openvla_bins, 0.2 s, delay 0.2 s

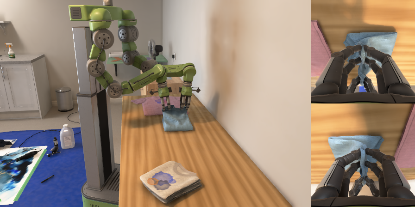R 72 29 1621, 18 92 34, -6 -34 94, 0, tips 18 -5 148, 18 11 147, -18 10 147, -18 -7 148. L 191 26 1627, -8 94 33, 6 33 -94, 0, tips 18 4 147, 18 -11 146, -18 -10 147, -18 7 148. Base. Camera 688, -1 -94 -34

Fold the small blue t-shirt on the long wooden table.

128 130 131 124 129 126 0 128 128 128 128 128 128 128 128 128 128 128 128 128 131 131 124 128 129 1 128 128 128 128 128 128 128 128 128 128 128 128 128 128 128
